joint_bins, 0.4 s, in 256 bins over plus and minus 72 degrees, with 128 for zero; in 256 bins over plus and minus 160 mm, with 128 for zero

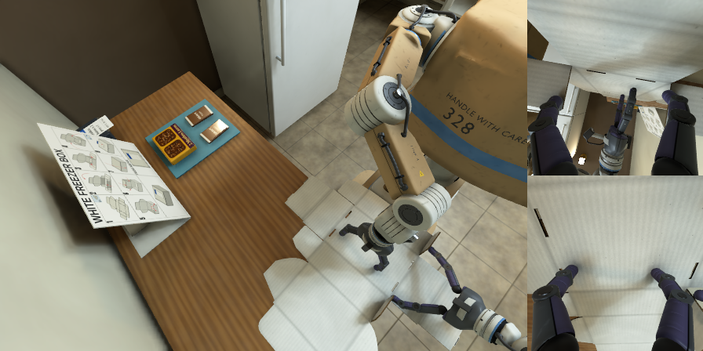R joints 99 -13 -115 68 -67 11 85, 421 -15 837, 9 0 -100, 5 100 1, 111, tips 0 -64 146, 0 63 147. L joints 84 47 -111 97 -22 28 -22, 384 117 861, -5 -82 -58, 98 8 -20, 126, tips 0 78 143, 0 -86 139. Torso joints 467. Base. Camera 667 -76 1574, -25 -38 -89, -73 67 -8

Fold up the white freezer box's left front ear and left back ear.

128 128 128 129 128 128 128 227 128 128 128 128 128 128 129 126 129 123 126 131 129 177 128 114 133 128 148 133 128 128 128 128
